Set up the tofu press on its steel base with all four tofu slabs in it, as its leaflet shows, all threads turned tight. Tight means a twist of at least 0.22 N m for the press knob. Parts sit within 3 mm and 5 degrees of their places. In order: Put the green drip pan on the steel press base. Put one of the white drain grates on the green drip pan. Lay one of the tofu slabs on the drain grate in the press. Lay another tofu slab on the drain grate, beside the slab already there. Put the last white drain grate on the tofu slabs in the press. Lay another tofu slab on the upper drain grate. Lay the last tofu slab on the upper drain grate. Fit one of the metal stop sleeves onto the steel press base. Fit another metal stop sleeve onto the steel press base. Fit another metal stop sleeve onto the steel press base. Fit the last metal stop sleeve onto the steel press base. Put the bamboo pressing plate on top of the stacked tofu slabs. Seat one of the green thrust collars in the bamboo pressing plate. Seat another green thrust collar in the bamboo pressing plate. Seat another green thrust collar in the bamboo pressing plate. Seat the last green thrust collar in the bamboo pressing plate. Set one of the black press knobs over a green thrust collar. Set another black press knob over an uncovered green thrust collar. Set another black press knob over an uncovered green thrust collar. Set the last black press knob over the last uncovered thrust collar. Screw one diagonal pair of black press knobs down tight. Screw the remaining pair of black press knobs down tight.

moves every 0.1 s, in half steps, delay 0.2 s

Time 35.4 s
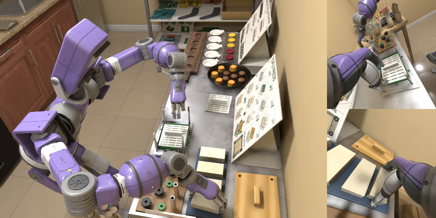C540 R517722390500600500594500467096t515490623i521605624m504602625r487602622e427662363 L496697491499600499496501600042t515482625i524425626m506424625r490460566e458667576

Rt499512503 L538486607502466501500
Rr500498500 L538496607503466499500
Rm500494500 L539498610503466499500
L536498600502468501500
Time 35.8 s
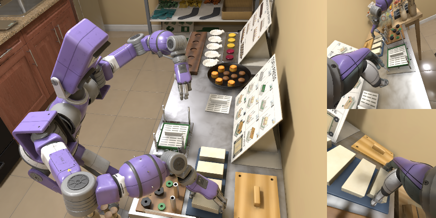C540 R517722390500600500594500467096t515490624i521603625m504599626r487599622e427662363 L504692513499600499472501596042t515482625i524425626m506424625r490460566e447667585

L534498595500470500500
L526500572501478498500
L518500552503484499500
L511500526
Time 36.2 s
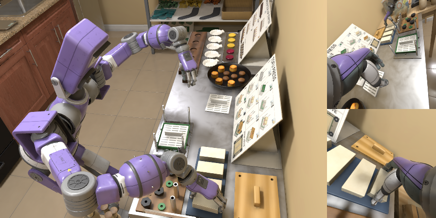C540 R517722390500600500594500467093t515492624i521602625m504597626r487599622e427662363 L511692534499600499452500588042t515482625i524425626m506424625r490460566e441667589

hold
L500500500
hold
R500496500 L500500500
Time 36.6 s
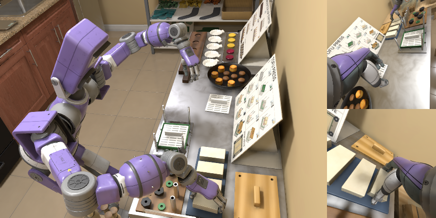C540 R517722390500600500594500467090t515494625i521601626m504597626r487599622e427662363 L513692539500600500448500585042t515482625i524425626m506424625r490460566e440667589

R500474500t500509502i499495501m500495500
R499448502
R498418512
R491406529
R483414560500496500500
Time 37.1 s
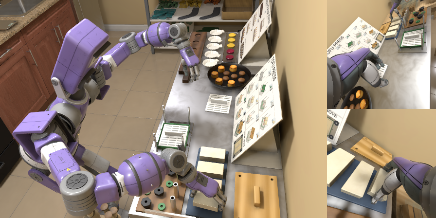C540 R517715390500600500594500467088t515495625i520600626m504596626r487599622e427658363 L513692539500600500448500585042t515482625i524425626m506424625r490460566e440667589

R477438588e514462520
R473458603500496500500e521464528 Le499496502
R471466607500496500500e524466531
R469468608500494500500e530470538
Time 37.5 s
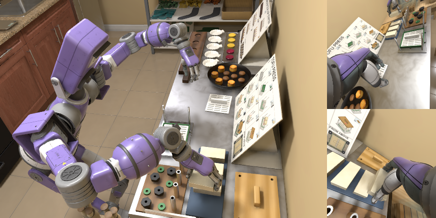C540 R513699404501600500595499469087t515496625i520599626m504596626r487599622e429650367 L513692539500600500448499585042t515482625i524425626m506424625r490460566e440667589

R471468609e533470543
R471472609499496502500e536468551
R469474612499494502500e536466557
R468482610e537474559
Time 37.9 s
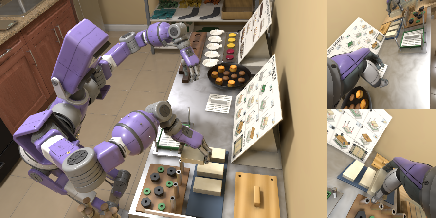C540 R507693426501600499596499472086t515496625i520599626m504596626r487599622e436644376 L513692539500600500448499585042t515482625i524425626m506424625r490460566e440667589

R469492612502496501500e539478566
R470502611502494501500e537482570
R470516611500494500500
R470536604500494500500t499506501i501497501m500495500
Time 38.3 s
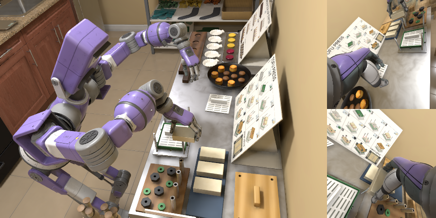C540 R501690449501600500597499475086t515496625i520599626m504596626r487599622e443639389 L513692539500600500448499585042t515482625i524425626m506424625r490460566e440667589

R474554595
R476566585502496501500
R478570577
R484564558500498500500
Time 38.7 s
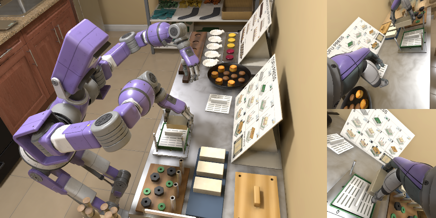C540 R495698471501600499598499478086t514496625i521599626m504595626r487599622e451641405 L513692539500600500448499585042t515482625i524425626m506424625r490460566e440667589

R490550537500498500500
R495528518
hold
hold
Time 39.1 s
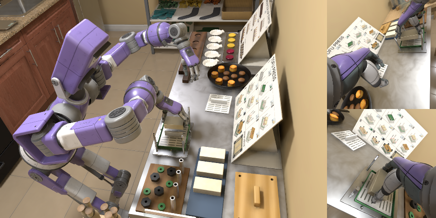C540 R492711482500600499598500480085t514496625i521599626m504595626r487599622e455646414 L513692539500600500448500585042t515482625i524425626m506424625r490460566e440667589

hold
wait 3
R501510498
R501520498
R501530498
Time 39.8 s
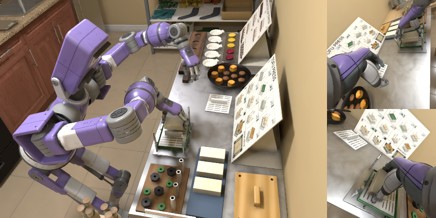C540 R492711482500600500598500480085t514496625i521599626m504595626r487599622e456647413 L513692539500600500448500585042t515482625i524425626m506424625r490460566e440667589

R500534500t501507501i499497501
R500524500
hold
R500500500
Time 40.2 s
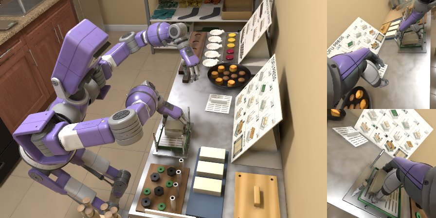C540 R492718482500600500598500480085t515497625i521600626m504595626r487599622e457650414 L513692539500600500448500585042t515482625i524425626m506424625r490460566e440667589

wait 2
Rt500503500i500498500m500498500
Rt500499500i500501500m500500501
Rm500501500r500501500
Rt500499500i500502499m500502500r500502500
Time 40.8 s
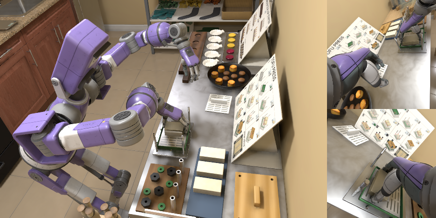C540 R492718482500600500598499480086t515495625i520599626m504594626r487599622e457650414 L513692539500600500448500585042t515482625i524425626m506424625r490460566e440667589

Ri500503499m500503500r500503500
Rt500499500i500505498m500503500r500504500
Rt500492497i500513494m500513498r500509498
Rt500486494i500516492m500514496r500510497
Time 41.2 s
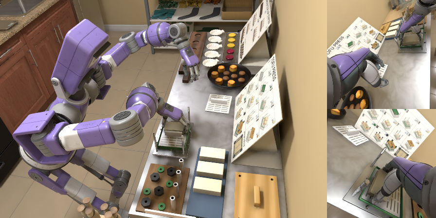C540 R492718482501600500598499480092t515492624i520601626m503597626r487602622e457650414 L513692539500600500448500585042t515482625i524425626m506424625r490460566e440667589

R500502500t500487494i501517491r500508497
Rt500496498i501510494
Rt501501500i501504497
Rt502503501i500499500
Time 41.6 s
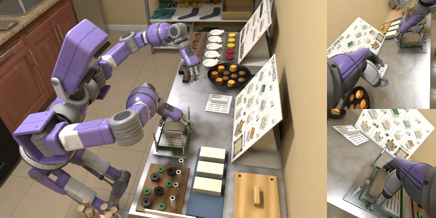C540 R492718482500600500598500480096t515479619i521615620m503611622r487612619e457650414 L513692539500600500448500585042t515482625i524425626m506424625r490460566e440667589

hold
Rt499500500
hold
hold
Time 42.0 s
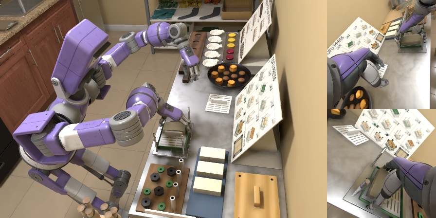C540 R492718482500600500598500480096t516482620i521610622m503611622r487612619e457650414 L513692539500600500448500585042t515482625i524425626m506424625r490460566e440667589

R503474493
R507450481
R519446452500502500500i501504498
R529458421
R536472402e469484419
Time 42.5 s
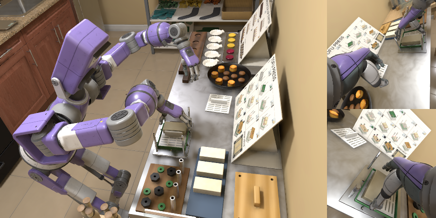C540 R493710477500600500598500480096t515482620i521610622m503611622r487612619e455646409 L513692539500600500448500585042t515482625i524425626m506424625r490460566e440667589

R539478395500502500500i500504498
R538482397
R540484397500502500500
R541484394
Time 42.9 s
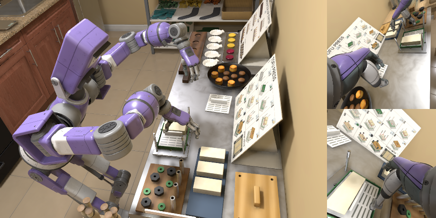C540 R501705456500600500598500479096t515482620i521610622m503611622r487612619e448645392 L513692539500600500448500585042t515482625i524425626m506424625r490460566e440667589

R539484395500502500500
R539486395
R539488395498502499500
R538494397
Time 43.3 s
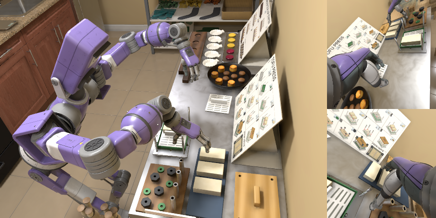C540 R510702434500600500597500478096t515482620i521610622m503611622r487612619e440647379 L513692539500600500448500585042t515482625i524425626m506424625r490460566e440667589

R539502399500502500500e474510468
R537522405
R532540418500502500500
R518554447
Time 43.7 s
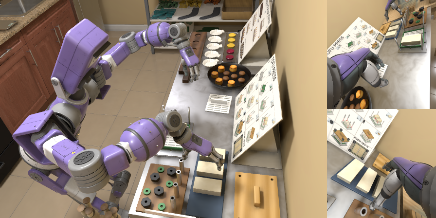C540 R518703413500600500597500477096t515482620i521610622m503611622r487612619e434650372 L513692539500600500448500585042t515482625i524425626m506424625r490460566e440667589

R509552478
R502534494
hold
hold
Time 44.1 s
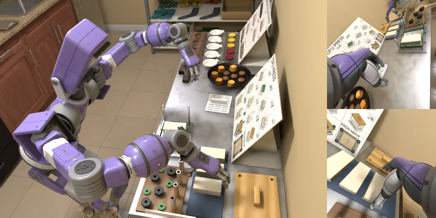C540 R520713406499600500597501476096t515482620i521610622m503611622r487612619e434655370 L513692539500600500448500585042t515482625i524425626m506424625r490460566e440667589

hold
hold
R500516500
R500534500501502498500
R500542500
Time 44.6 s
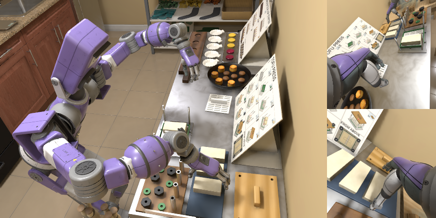C540 R520714406500600500597500476096t515482620i521610622m503611622r487612619e434656369 L513692539500600500448500585042t515482625i524425626m506424625r490460566e440667589

R500538500t500503502i500493503m501498502r500496502
R499524502t500505503i500491503m501496503r500494503
R499514502t500505503m500495503
Rt500507502i500501499m500494501r500495501
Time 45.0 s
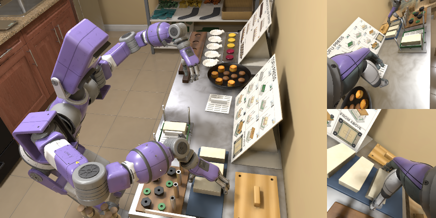C540 R520721406500600500597500475096t515484621i521604625m504610624r487609621e434659369 L513692539500600500448500585042t515482625i524425626m506424625r490460566e440667589

Rt500502501m500494500r500495500
Rm500495500r500495500
Rm500494500r500495500
Rm500494501r500495500
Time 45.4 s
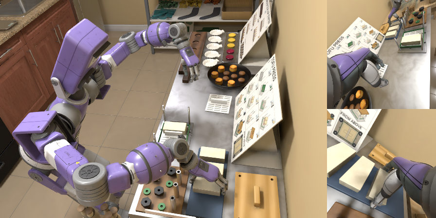C540 R520721406501600500597499475096t515484622i521603625m504602625r487602622e434660369 L513692539500600500448500585042t515482625i524425626m506424625r490460566e440667589

Rm500495500r500495500
Rt500506502i501500500m500499500r500497500
Rt500511504i500498501m500499500r500499500
Rt500513504i500497501m500498500r500499500
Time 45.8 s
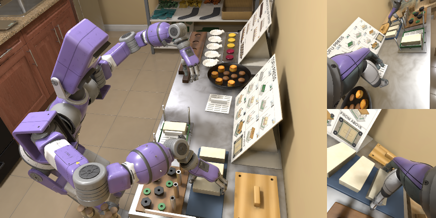C540 R520721406501600500597499475096t515484622i521602625m504598625r487598621e434660369 L513692539500600500448500585042t515482625i524425626m506424625r490460566e440667589

Rt500513504i500497501m500497500r500498500
Ri500495501m500496500r500497501
Rt499512503i500494501m500495500r500496501
hold
